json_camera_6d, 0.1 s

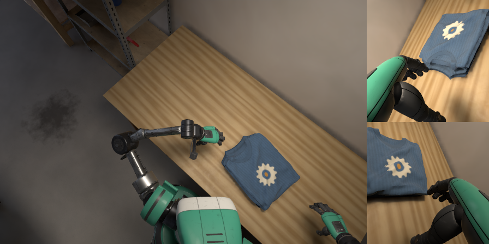R 571 420 937, 0 32 95, -6 -95 32, 86, tips 15 -4 124, 21 98 125, 4 97 125, -13 98 122, -28 98 106. L 121 101 1028, 0 33 95, -100 5 -1, 90, tips 15 6 125, 21 -100 125, 4 -99 125, -13 -100 121, -28 -99 105. Base. Camera 2077, 0 -31 -95
{"right": {"position": [0.571, 0.420, 0.937], "rotation": [-0.998, 0.055, -0.019, -0.059, -0.947, 0.315], "gripper": 0.086, "thumb": [0.015, -0.004, 0.124], "index": [0.021, 0.098, 0.125], "middle": [0.004, 0.097, 0.125], "ring": [-0.013, 0.098, 0.122], "little": [-0.028, 0.098, 0.106]}, "left": {"position": [0.121, 0.101, 1.028], "rotation": [0.049, 0.944, -0.326, -0.999, 0.048, -0.013], "gripper": 0.090, "thumb": [0.015, 0.006, 0.125], "index": [0.021, -0.100, 0.125], "middle": [0.004, -0.099, 0.125], "ring": [-0.013, -0.100, 0.121], "little": [-0.028, -0.099, 0.105]}, "base": [0.000, 0.000, 0.000]}

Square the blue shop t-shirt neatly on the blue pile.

{"right": {"position": [0.567, 0.433, 0.931], "rotation": [-1.000, 0.006, -0.003, -0.006, -0.949, 0.316], "gripper": 0.091, "thumb": [0.015, -0.006, 0.124], "index": [0.021, 0.100, 0.125], "middle": [0.004, 0.099, 0.125], "ring": [-0.013, 0.100, 0.121], "little": [-0.028, 0.100, 0.105]}, "left": {"position": [0.104, 0.088, 1.032], "rotation": [0.102, 0.940, -0.324, -0.995, 0.095, -0.038], "gripper": 0.096, "thumb": [0.015, 0.009, 0.125], "index": [0.021, -0.103, 0.126], "middle": [0.004, -0.102, 0.125], "ring": [-0.013, -0.104, 0.121], "little": [-0.027, -0.102, 0.104]}, "base": [0.000, 0.000, 0.000]}
